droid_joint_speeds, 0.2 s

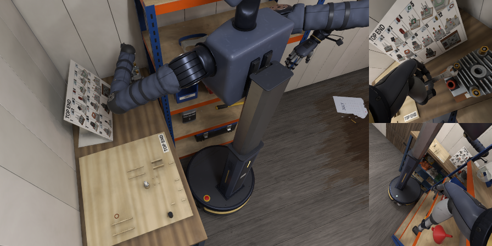R joints 72 143 -118 115 124 -70 -132, 17 -467 242, 0 0 -100, 13 99 0, 96, tips 15 -12 123, 21 106 124, 4 106 125, -13 107 122, -28 104 102. L joints 41 46 -51 95 39 -101 110, 513 317 181, -11 -26 -96, -25 -93 28, 2, tips 17 -34 107, 18 -56 108, 6 -45 63, -10 -43 56, -22 -42 51. Torso joints 932. Base. Camera -416 558 1135, 47 -30 -83, -58 -81 -4

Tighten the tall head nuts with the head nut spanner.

[0.00, 0.00, 0.00, 0.00, 0.00, 0.00, 0.00, 0.00, 0.000, 0.000, 0.000, 0.000, 0.000, 0.000, 0.000, 0.000, 0.000, 0.000, 0.000, 0.000, 0.000, 0.000, 0.000, 0.00, 0.03, 0.02, 0.08, 0.03, -0.05, 0.01, 1.00, 0.000, 0.000, 0.000, 0.000, 0.000, 0.000, 0.000, 0.000, 0.000, 0.000, 0.000, 0.000, 0.000, 0.000, 0.000, 0.000, 0.000, 0.000, 0.00]
